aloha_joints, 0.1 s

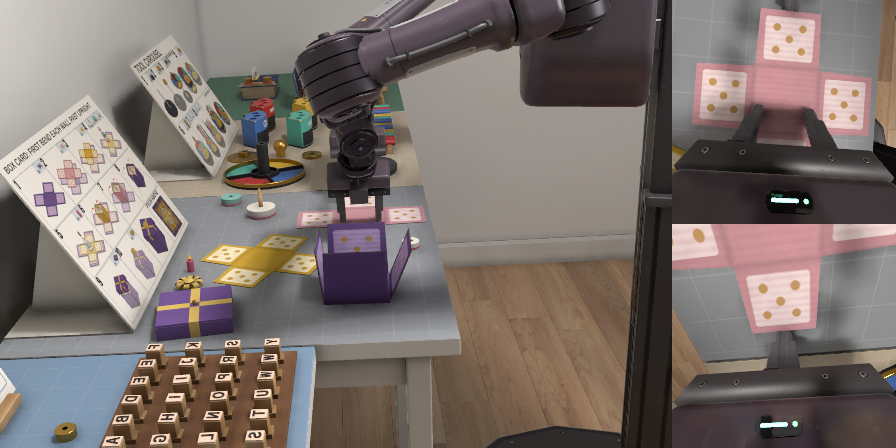R joints 86 39 -112 94 -67 -7 40, 472 -202 16, 1 -4 -100, 97 26 0, 0. L joints 74 26 -105 99 -41 -14 79, 433 -54 16, 12 -45 -88, -97 -26 0, 55. Torso joints 742. Base. Camera 42 1321 568, 28 -88 -37, -96 -28 -6
[1.292, 0.460, -1.829, 1.731, -0.721, -0.247, 1.371, 0.50, 1.505, 0.684, -1.958, 1.642, -1.172, -0.115, 0.694, 0.00, 0.742, 0.000, 0.000, 0.000]

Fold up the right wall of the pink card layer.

[1.284, 0.450, -1.832, 1.716, -0.713, -0.248, 1.365, 0.50, 1.520, 0.687, -1.943, 1.660, -1.188, -0.099, 0.703, 0.00, 0.742, 0.000, 0.000, 0.000]
